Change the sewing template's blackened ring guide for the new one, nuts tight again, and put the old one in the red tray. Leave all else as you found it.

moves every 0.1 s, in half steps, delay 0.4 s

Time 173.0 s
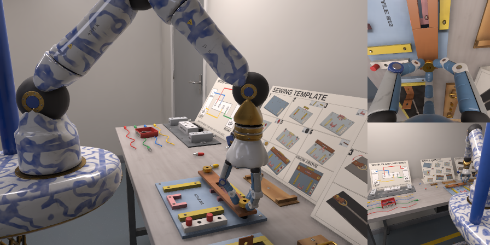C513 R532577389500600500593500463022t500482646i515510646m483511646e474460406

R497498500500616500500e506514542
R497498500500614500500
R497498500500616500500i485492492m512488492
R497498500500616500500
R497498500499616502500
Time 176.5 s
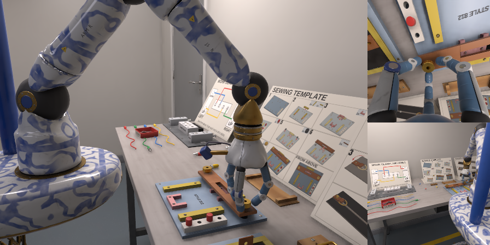C513 R532577389500600500547500588035t500474647i522512647m479512646e472460394

R500500500500390500500t500504500i497499500m503499500
R500500500500404500500t500506500i495498500m505497500
R500500500500426500500t500506500m505497500
R500498500500460500500t500502500i496497500m505497500
Rt500504498i497498498m504498498
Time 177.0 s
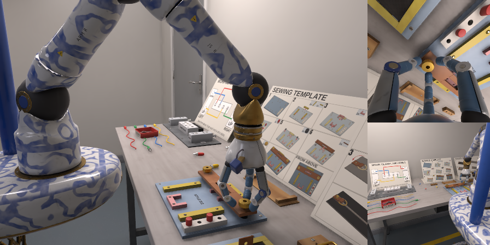C513 R532577389500600500435500576035t500474647i522512647m478512647e471461386

R499500502500498500500t500509495i491495495m510495494
Rt500513493i487492492m514492491
R500498500500504500500t500514494i487492493m514492492
R498498499501530498500
R497498500501560498500
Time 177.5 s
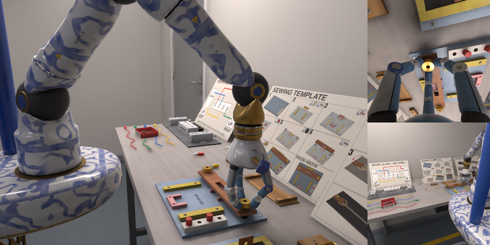C513 R532577389500600500408500540025t500478647i517510647m482510647e470462381

R497498500500586500500
R498498499500606500500
R498498499500614500500
R497498500500616500500
R497498500500616500500i488493494m513490492
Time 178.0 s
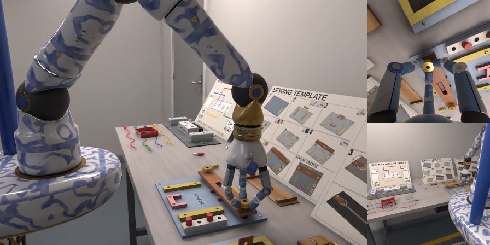C513 R532577389501600500424500565022t500480646i516508645m484510646e470461383

R497498500499616502500
R497498500499616502500
R497498500500616500500
R496498499500616500500
R496498499500616500500
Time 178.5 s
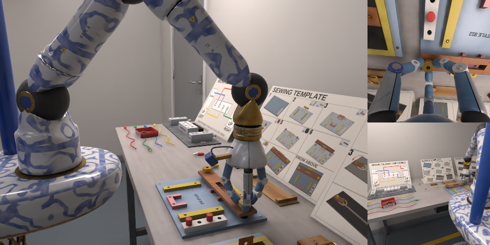C513 R532577389501600500521500598022t500481646i515509645m483510646e471460392

R497498500500616500500
R497498500500616500500t500511494i489491493m515488491
R497498500500616500500
R497498500500616500500
R496498499500618500500
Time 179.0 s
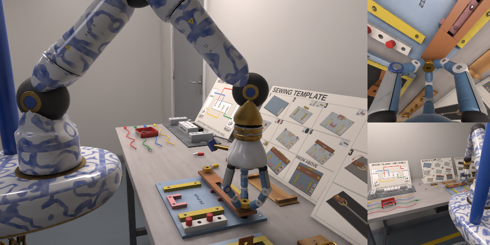C513 R532577389500600500596500527022t500482646i515510645m483511646e473460401

R496498499499616502500
R497496500499616502500
R496496502500616500500t500510495i486491492m512487492
R496498502498616499500
R496498502500616500500
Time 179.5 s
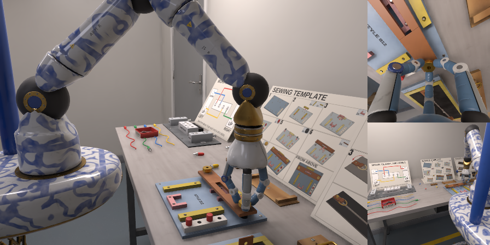C513 R532577389501600500568500427022t500482646i516510645m484511646e474461410

R496496502500616500500
R496496502500618500500i486493493m511488493
R498498503499616502500e506522545
R499496502499612502500
R499496502500596500500
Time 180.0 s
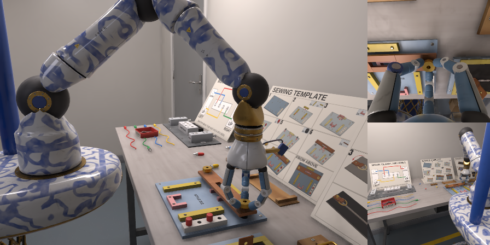C513 R532577389501600500467501406022t500480646i516509645m485510646e476464419

R499496502498576499500t500510496i490495495m508492495
R499496502500544500500t500503499i497498499m503497499
R499496502500512500500t500499500i501500500m500501500
R499498502500476500500i501501500m499501500
R499498502500442500500t500499499i501501499m499501499
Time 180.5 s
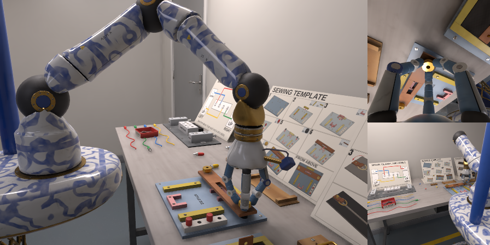C513 R532577389500600500403500476022t500480646i516509645m484509646e478470429

R499498502500414500500t500498499i502501499m498501499
R498500499500394500500
R500500500502386501500i502500500m498501500
R500500500502384501500
R500498500500384500500
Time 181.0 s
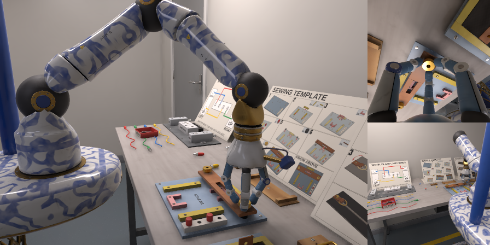C513 R532577389500600500408500460027t500477646i518511646m483510646e478469429

R500498500500384500500i499499500
R500500500502386501500
R500500500502386501500
R500498500502386501500e494492471
R500500500500384500500
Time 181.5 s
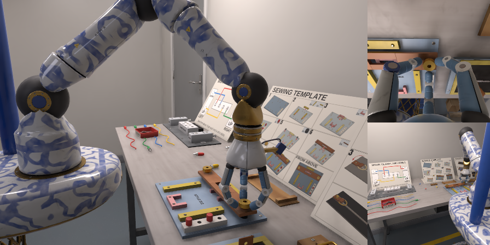C513 R532577389500600500492500400031t500476646i521511646m481511645e476464419

R500500500500384500500
R500498500502386501500m499501501
R500500500502386501500m499501500
R500500500502384501500i500501500
R500500500502386501500i501501500m499500500
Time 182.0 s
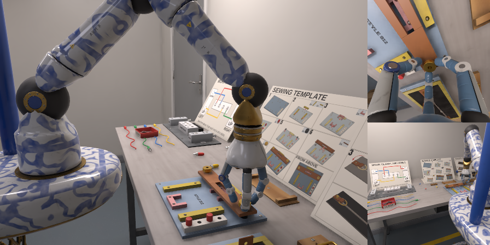C513 R532577389500600499585499447031t500476646i520511646m481511645e474461410

R500498500500384500500
R500500500500386500500t500500501
R500500500502386501500t500499501i501501501
R500500500502386501500i501501501m499501501
R500500500500386500500
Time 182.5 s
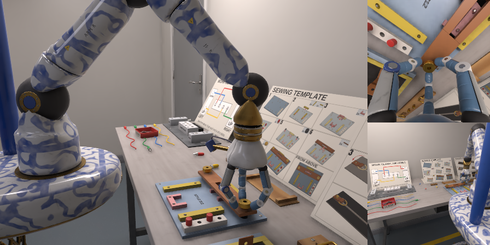C513 R532577389500600500586500551032t500476646i520511646m479512646e473460400

R498500499500384500500
R500500500500384500500
R500500500500386500500
R500500500502388501500t500503500i498499500m503498500
R500500500502404501500t500505500i496498500m505497500
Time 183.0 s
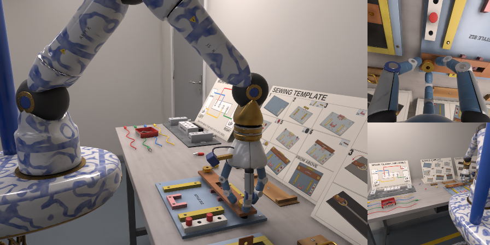C513 R532577389500600500494500600034t500475647i521512647m478513647e471460391

R500498500500426500500t500505500i496497500
R499498502500460500500t500505500i496497500m504497500
Rt500503499i498498499m503498499
R499500502501498498500t500507496i493496496m508495495
Rt500512494i487493493m514492492
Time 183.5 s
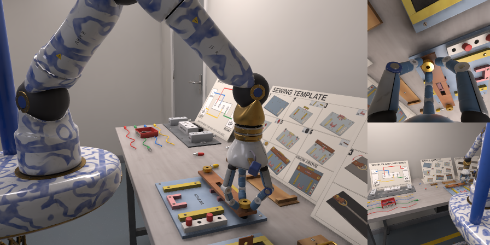C513 R532577389500600500413500550028t500478647i519511647m481511647e470462382

R500500500500500500500t500513494i487493493m515492492
Rm514492492
R499498502500506500500
R499498502500530500500
R497500500500558500500
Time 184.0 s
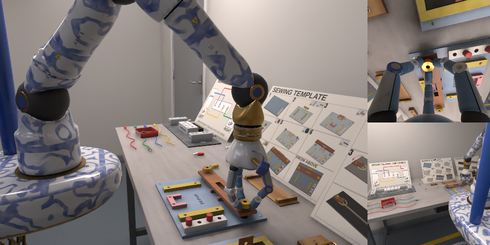C513 R532577389500600500408500539022t500479646i516509645m484509646e470462380

R497498500500586500500
R497498500500608500500m512490493
R497498500500616500500
R497498500500616500500
R497498500499618502500
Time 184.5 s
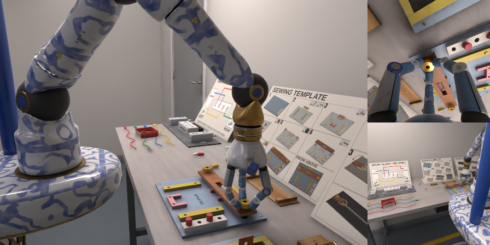C513 R532577389500600500424500565022t500479646i516508645m485510645e470462382

R497498500499618502500
R497498500500616500500
R497498500500616500500
R497498500500618500500i490494494m515490491e508500543
R497498500500618500500
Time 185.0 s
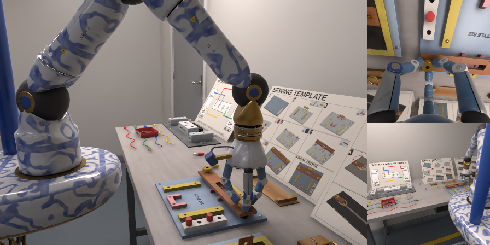C513 R532577389500600500521500598022t500480646i514508645m483509646e471460391

R497498500499616502500
R497498500499618502500
R497498500500616500500
R497498500500616500500
R497498500500616500500i489492494m514488492
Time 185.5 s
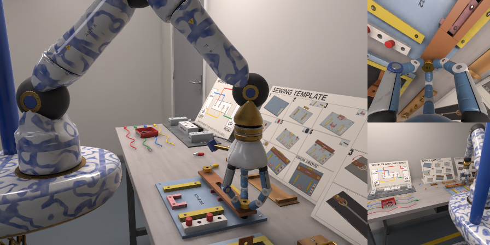C513 R532577389501600500593499537022t500481646i514509645m483510646e473460401

R496498502498616499500
R496498502497618500500
R497498500499618502500
R497498500500618500500i487492493m512487492
R497498500498616499500
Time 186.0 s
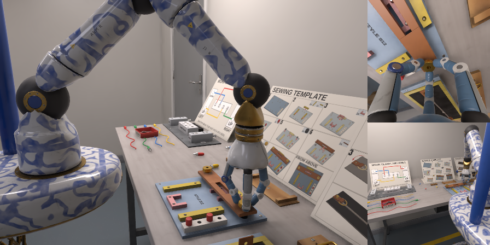C513 R532578389500600500569500427022t500481646i516509645m484511646e475462410

R497498500498616499500
R497498500500618500500
R497498500500618500500
R499498502498614499500i486495493m511487492
R499498502498596499500
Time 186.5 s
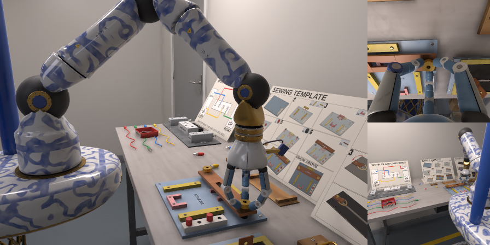C513 R532578389500600500467500406022t500481646i517509645m485511646e476465420

R497498500500576500500t500509496i490496495m509491494
R499498502500544500500t500503499i497498499m503497499
R499498502500514500500t500499500i501500500m500501500
R499498502500476500500i501501500m499501500
R499498502499442502500t500499500i501501500m498501500
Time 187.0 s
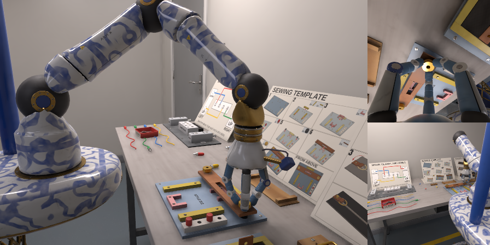C513 R532578389500600500403500476022t500480646i516509645m485509646e478470429

R499498502499414502500t500499500i502501500m498501500
R500498500502394501500t500498500i502500500m498502500e496484472
R500500500502386501500t500498499i502500499
R500500500502382501500t500499499
R500500500502384501500m499500500
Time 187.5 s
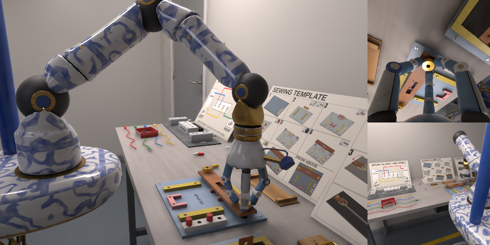C513 R532577389500600500408500460027t500477647i518510646m483511646e478469429

R500498500503386500500i500499500
R500498500501384498500
R500500500500384500500i499499500
R500500500502384501500
R501500498502384501500
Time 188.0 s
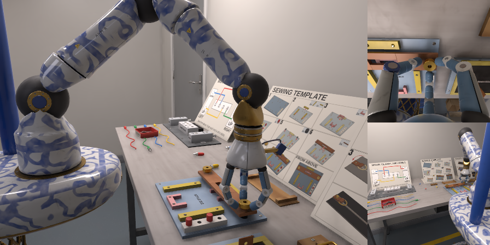C513 R532578389500600500492500400031t500475646i521511645m481512646e476465420

R500498500502384501500
R500498500502384501500i500501500m498501500
R500500500500384500500t500500501i501501501
R500500500500384500500
R500500500502384501500t500499501i501501501
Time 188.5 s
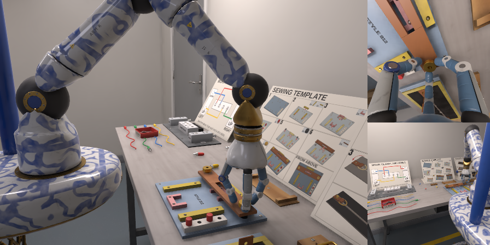C513 R532577389500600500586500448031t500476646i520510645m481512646e474461410

R500500500502386501500m499500500
R500500500502384501500
R500498500502384501500i501501500
R500500500500386500500
R500500500500388500500t500504499i498499500m501499500
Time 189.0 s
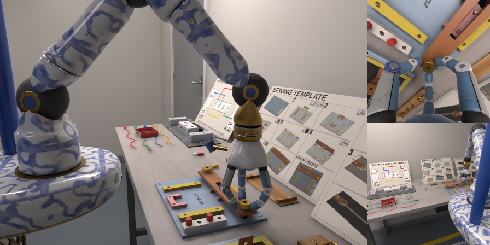C513 R532577389500600500585500553033t500475647i521512646m479513646e473460400

R500500500502404501500t500506499i496498500m503498500
R500500500502426501500t500505500
R500500500501458498500t500504500i496498500m503498500
Rt500499500i497498500m503498500
Rt500501499i499500500m500500501
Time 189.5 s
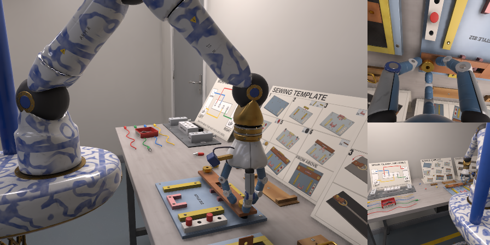C513 R532577389500600500494500600033t500476646i521512646m479512646e472460391

Rt500507497i494497497m506497497
R500500500500506500500t500512496i490494495m511494495
R500500500499528502500t500512495i488493493m513493493
R499498502499554502500m512492493
R499498502500582500500t500511495i488493493
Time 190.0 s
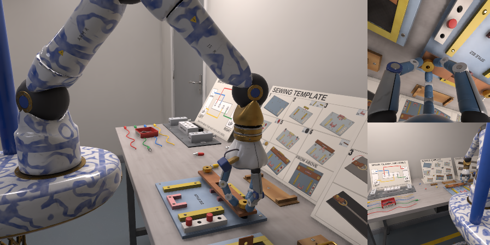C513 R532577389500600500468500595026t500478647i517510646m481511647e471461387

R499498502500602500500t500512495i487493493m513490493
R497498500498608499500e504496541
R498498499498610499500
R498498499500612500500m514490492
R498498499500610500500
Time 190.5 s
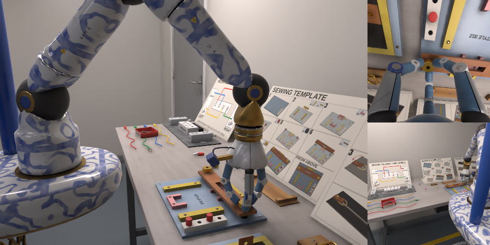C513 R532578389500600500516500599022t500481646i515509645m483511646e472460391

R497498500500610500500
R497498500500610500500
R496498499499610502500
R496498499499610502500
R496498499498612499500i486491492m514488492
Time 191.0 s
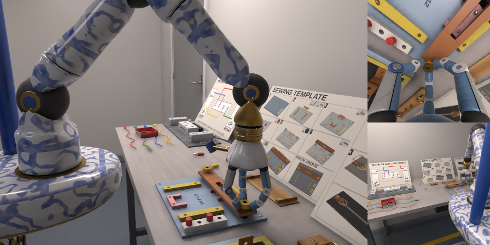C513 R532578389500600500593500536022t500482646i515510645m483511646e473460400

R496498499498606499500
R497498500500588500500
R497498500500566500500
R496498499499556502500
R496498499499556502500i483494492m512487492
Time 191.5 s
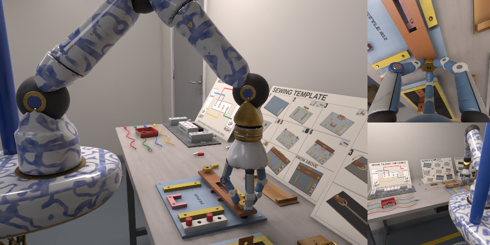C513 R532578389500600500584500445022t500482646i516510646m483512646e474461409

R497498500500554500500
R496498502500554500500
R496498502500556500500i482496492m510487493
R497498500500554500500
R497498500500540500500i481497492m509487493
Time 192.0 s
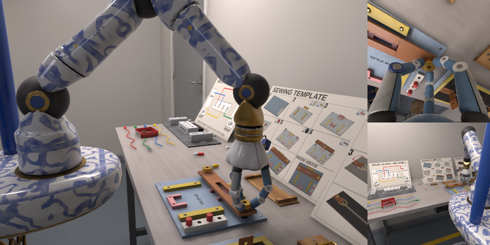C513 R532578389500600500527500404022t500482646i518508646m485512646e476463415

R497498500499526502500i480498491
R500500500500500500500
hold
hold
hold
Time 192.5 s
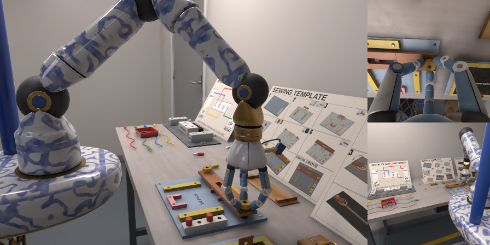C513 R532578389500600500483500401022t500482646i519508646m486511645e476464419

Rt501511495i479498491m509488494
Rt501510495i481496491m509490494
Rt500505498i491498497m504494498
R500498500500500500500t500499500i500499500m500499500
Ri501501500m499500500
R500500500500502500500t500498500i501502500m499500500
Rt500498500i501502500m498501500
Rt500497500i502502500m497501500
R498488499t500492500i505504500m492503500
R500468500t500496500i501502500m496501500
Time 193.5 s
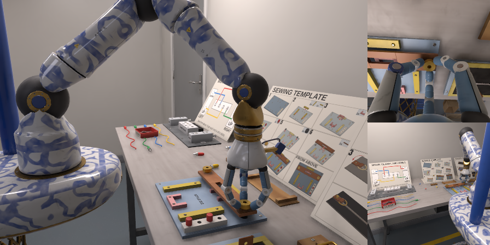C513 R532578389500600500486500401025t500480646i520508647m484511646e476464419

R495446516t500495500i502503500m495502501
R489426542t500492500i506505500m492504501
R482420564t500487500i511507500m488506501
R479428574t500483500i515509500m485508500
R482444564t500485500i513508500m487507500
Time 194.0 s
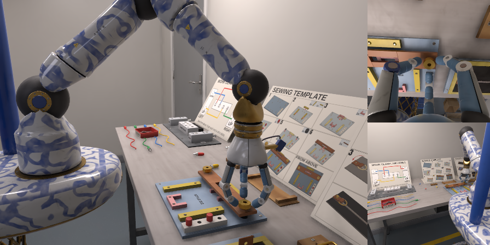C513 R532574389500600500485500401037t500474646i524512647m478514646e475463419

R486462545
R494480525t500496500
hold
Rm499501500
R500500500
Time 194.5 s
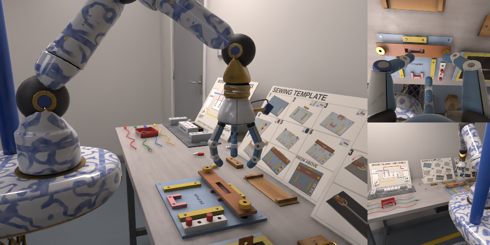C513 R528556405501600500485500401071t500456647i537521647m463521647e460452425

hold
hold
hold
hold
hold
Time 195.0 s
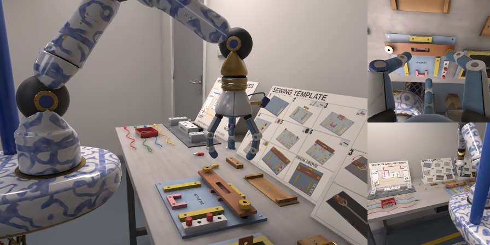C513 R527553408500600500485500401080t500452647i541524647m459524647e458451426

hold
hold
hold
hold
hold
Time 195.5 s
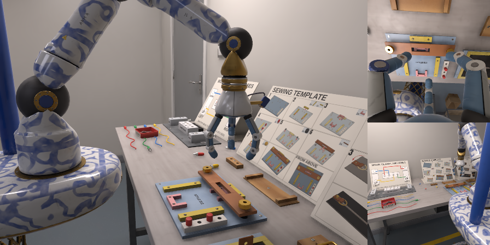C513 R527553408500600500485500401080t500452647i541524647m459524647e458451426

done
